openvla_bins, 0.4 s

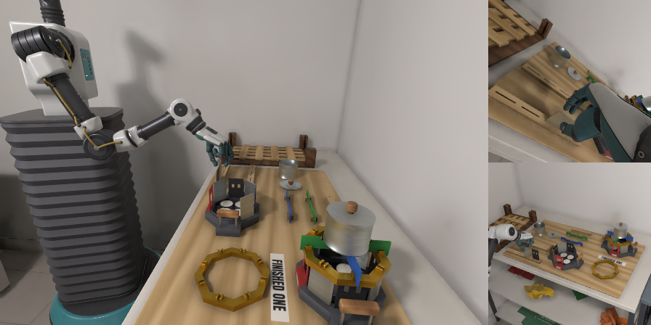R -84 0 872, 8 94 34, 99 -5 -12, 22, tips 15 28 125, 23 65 125, 7 66 126, -10 40 66, -21 39 59. Base. Camera 391, 1 -94 -35

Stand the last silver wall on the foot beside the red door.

128 129 128 128 128 128 58 128 128 128 128 128 128 128 128 128 128 128 128 128 128 128 128 128 128
